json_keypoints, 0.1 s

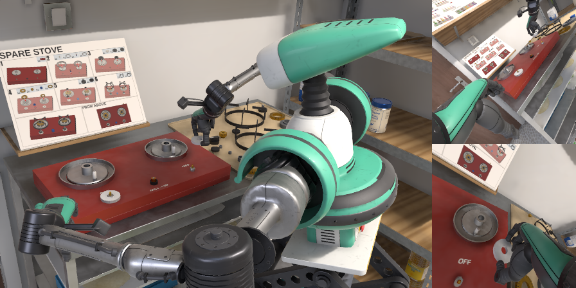R 458 -169 117, 1 1 -100, 74 -68 0, 30, tips 15 16 111, 16 76 111, 7 45 63, -10 42 56, -22 42 51. L 479 382 121, 23 -32 -92, -52 76 -39, 90, tips 15 6 125, 21 -99 126, 4 -99 125, -12 -100 122, -28 -99 104. Base. Camera -115 938 729, 38 -81 -44, -89 -44 5
{"right": {"points": [457.2, -170.3, 237.3, 439.8, -152.5, 117.3, 476.4, -186.3, 117.3], "thumb": [14.9, 16.0, 110.5], "index": [15.6, 76.5, 110.7], "middle": [6.5, 45.1, 62.6], "ring": [-10.3, 42.0, 56.4], "little": [-21.8, 41.6, 51.1]}, "left": {"points": [451.1, 419.7, 231.0, 449.9, 423.2, 99.1, 507.3, 339.9, 142.1], "thumb": [15.4, 5.7, 124.8], "index": [21.0, -99.5, 125.7], "middle": [4.1, -98.8, 125.2], "ring": [-12.4, -99.9, 121.6], "little": [-28.0, -99.3, 104.4]}, "base": [0.0, 0.0, 0.000]}

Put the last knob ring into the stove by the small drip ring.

{"right": {"points": [444.2, -120.8, 239.9, 431.8, -107.9, 120.0, 457.3, -131.3, 119.9], "thumb": [15.9, 20.7, 110.5], "index": [15.7, 73.0, 109.8], "middle": [6.5, 45.1, 62.5], "ring": [-10.5, 42.2, 56.3], "little": [-21.4, 41.5, 51.4]}, "left": {"points": [451.0, 420.1, 230.9, 449.8, 423.4, 99.0, 507.2, 340.1, 142.2], "thumb": [15.4, 5.9, 124.9], "index": [21.0, -99.6, 125.6], "middle": [4.1, -99.0, 125.2], "ring": [-12.4, -99.7, 121.6], "little": [-28.1, -99.9, 104.7]}}
